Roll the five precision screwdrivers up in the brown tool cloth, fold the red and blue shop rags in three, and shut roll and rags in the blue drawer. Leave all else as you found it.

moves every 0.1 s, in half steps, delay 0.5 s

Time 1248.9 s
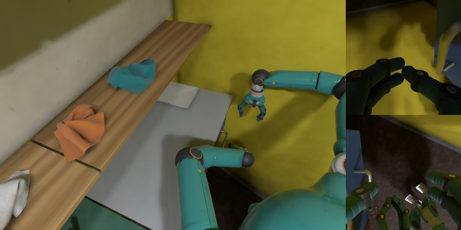C545 R582695433500600500595500468071t500455645i512543647m488543647e643623392 L561730405504573568439448560004t500511646i512490647m488490648e501647341

R506500499 L523480483490498496500e514480502
R505500497 L523480483490496496500
R505500497 L519476483488496498500
R505502497 L513474482488496498500
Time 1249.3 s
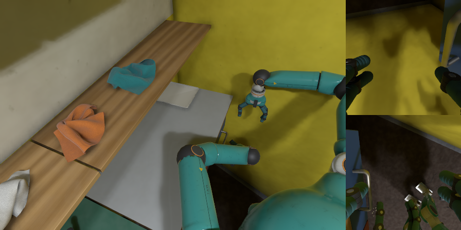C545 R583695433500600500595500468092t500445645i512554647m488554647e644623391 L566726402505578563437454562087t500553646i512448648m488450647e502644341

R504500499 L511470483488496498500
R504500499 L507472483488496500500
R504500499 L506470485488496500500
R505500497 L507470483488496500500
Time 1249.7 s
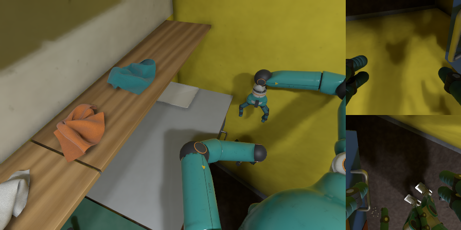C545 R584695433500600500595500468092t500445645i512554647m488554647e645622391 L571722398506582557435460564092t500555646i512446647m488446646e505640342

R505500497 L506470485488494500500
R506500499 L506468485488494500500
R506500499 L507470483488496498500
R505500497 L507470483488496498500
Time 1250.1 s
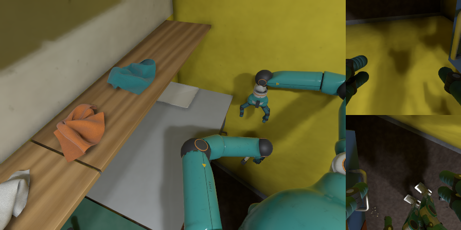C545 R585695432500600500595500468092t500445645i512554647m488554647e646622390 L573716394505586550433466566092t500555646i512446647m488446646e506636342

R503500496 L507470483488496500500
R504500499 L506470485488494500500
R504500499 L506478487490496500500
L503484492494498501500
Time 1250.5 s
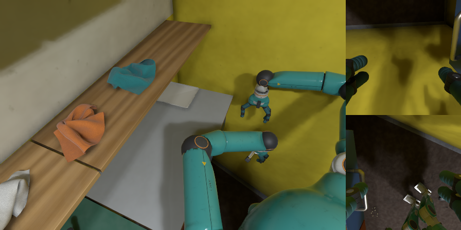C545 R587695432500600500595500468092t500445645i512554647m488554647e647622390 L575710390503591542430472566092t500555646i512446647m488446646e506632342

L501492496496498499500
hold
L500500500500500500500
hold
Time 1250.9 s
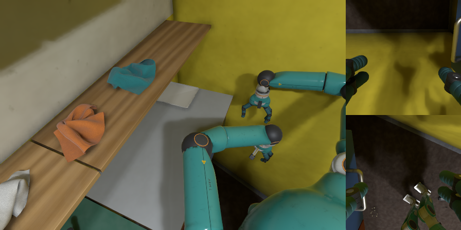C545 R587695431500600500595500468092t500445645i512554647m488554647e648622389 L576703386503594534428478566092t500555646i512446647m488446646e507629341

hold
hold
hold
hold
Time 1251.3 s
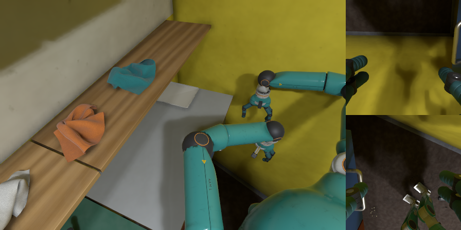C545 R588695431500600500595500468092t500445645i512554647m488554647e648622389 L577701385502595531427481565092t500555646i512446647m488446646e507628341

hold
hold
hold
hold
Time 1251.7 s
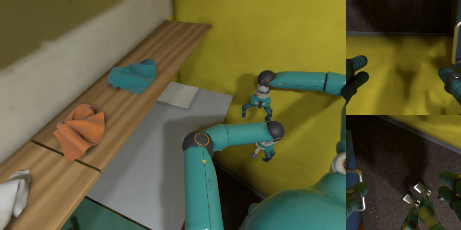C545 R588695431500600500595500468092t500445645i512554647m488554647e648622389 L577701385502595531427480565092t500555646i512446647m488446646e507628341

hold
hold
hold
hold
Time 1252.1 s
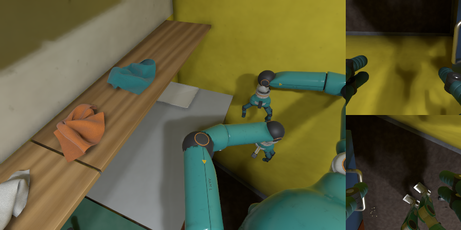C545 R588695431500600500595500468092t500445645i512554647m488554647e648622389 L577701385502595531427480565092t500555646i512446647m488446646e507628341

done
